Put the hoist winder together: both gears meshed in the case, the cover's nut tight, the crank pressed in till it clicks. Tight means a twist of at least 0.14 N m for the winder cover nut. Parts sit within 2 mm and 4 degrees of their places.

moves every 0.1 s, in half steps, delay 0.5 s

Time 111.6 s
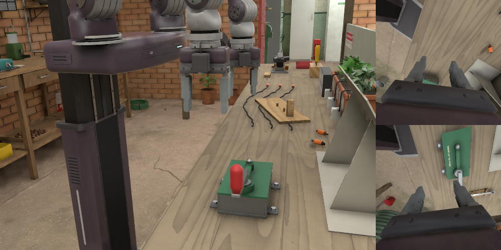C518 R508552430500600500596500472069e484432446 L537561504500600500600500503056e519439522

hold
hold
hold
hold
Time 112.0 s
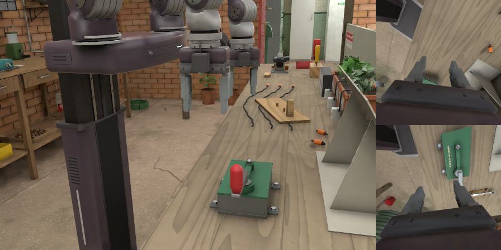C518 R508552430500600500596500472069e484432446 L537561504500600500600500503056e519439522

hold
hold
hold
hold
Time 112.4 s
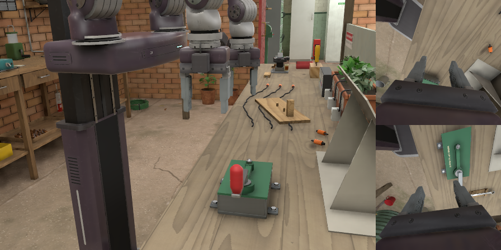C518 R508552430500600500596500472069e484432446 L537561504500600500600500503056e519439522

done
